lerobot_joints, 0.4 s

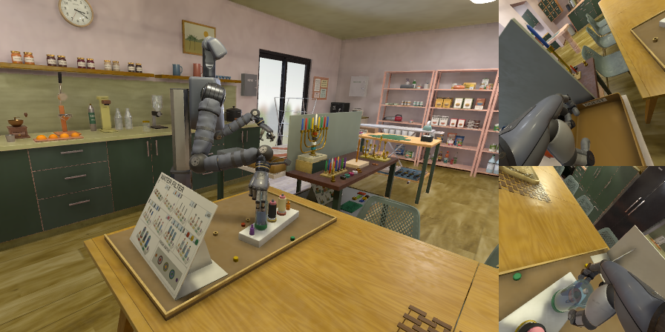R joints -16 20 30 113 -13 -105 81, 266 -550 914, -1 1 -100, -35 -94 0, 57, tips 15 11 124, 24 83 125, 6 83 125, -10 40 64, -22 39 58. L joints 4 32 11 117 51 -88 -21, 461 320 1017, 0 0 -100, -86 51 0, 28, tips 16 -17 107, 16 -77 108, 6 -44 74, -10 -41 66, -21 -39 59. Torso joints 838. Base. Camera 55 -1550 1361, 14 95 -27, 99 -14 3
{"right_j1.pos": -15.5, "right_j2.pos": 19.5, "right_j3.pos": 29.8, "right_j4.pos": 113.0, "right_j5.pos": -12.8, "right_j6.pos": -104.9, "right_j7.pos": 81.3, "right_grip.pos": 60, "right_thumb_x.pos": 14.7, "right_thumb_y.pos": 10.5, "right_thumb_z.pos": 124.2, "right_index_x.pos": 24.2, "right_index_y.pos": 83.0, "right_index_z.pos": 125.5, "right_middle_x.pos": 6.2, "right_middle_y.pos": 82.7, "right_middle_z.pos": 125.4, "right_ring_x.pos": -10.1, "right_ring_y.pos": 40.3, "right_ring_z.pos": 63.6, "right_little_x.pos": -21.5, "right_little_y.pos": 39.0, "right_little_z.pos": 58.0, "left_j1.pos": 3.6, "left_j2.pos": 31.9, "left_j3.pos": 11.5, "left_j4.pos": 116.7, "left_j5.pos": 51.3, "left_j6.pos": -87.8, "left_j7.pos": -20.8, "left_grip.pos": 29, "left_thumb_x.pos": 16.4, "left_thumb_y.pos": -17.1, "left_thumb_z.pos": 106.5, "left_index_x.pos": 16.1, "left_index_y.pos": -77.2, "left_index_z.pos": 107.7, "left_middle_x.pos": 6.2, "left_middle_y.pos": -43.5, "left_middle_z.pos": 74.1, "left_ring_x.pos": -9.8, "left_ring_y.pos": -40.5, "left_ring_z.pos": 66.1, "left_little_x.pos": -21.0, "left_little_y.pos": -39.3, "left_little_z.pos": 59.4, "t1.pos": 838.4, "forward.pos": 0.0, "left.pos": 0.0, "turn_left.pos": 0.0}

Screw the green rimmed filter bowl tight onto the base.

{"right_j1.pos": -33.9, "right_j2.pos": 25.2, "right_j3.pos": 33.1, "right_j4.pos": 119.4, "right_j5.pos": 5.6, "right_j6.pos": -78.1, "right_j7.pos": 59.9, "right_grip.pos": 60, "right_thumb_x.pos": 14.8, "right_thumb_y.pos": 10.0, "right_thumb_z.pos": 124.2, "right_index_x.pos": 23.5, "right_index_y.pos": 82.9, "right_index_z.pos": 125.5, "right_middle_x.pos": 6.1, "right_middle_y.pos": 82.1, "right_middle_z.pos": 125.4, "right_ring_x.pos": -10.1, "right_ring_y.pos": 40.3, "right_ring_z.pos": 65.6, "right_little_x.pos": -21.5, "right_little_y.pos": 39.0, "right_little_z.pos": 59.0, "left_j1.pos": 3.7, "left_j2.pos": 31.9, "left_j3.pos": 11.4, "left_j4.pos": 116.6, "left_j5.pos": 51.2, "left_j6.pos": -87.8, "left_j7.pos": -20.7, "left_grip.pos": 29, "left_thumb_x.pos": 16.4, "left_thumb_y.pos": -16.7, "left_thumb_z.pos": 106.3, "left_index_x.pos": 15.9, "left_index_y.pos": -76.5, "left_index_z.pos": 107.4, "left_middle_x.pos": 6.3, "left_middle_y.pos": -43.5, "left_middle_z.pos": 73.6, "left_ring_x.pos": -9.8, "left_ring_y.pos": -40.6, "left_ring_z.pos": 65.6, "left_little_x.pos": -20.7, "left_little_y.pos": -39.3, "left_little_z.pos": 59.3, "t1.pos": 838.2, "forward.pos": 0.0, "left.pos": 0.0, "turn_left.pos": 0.0}
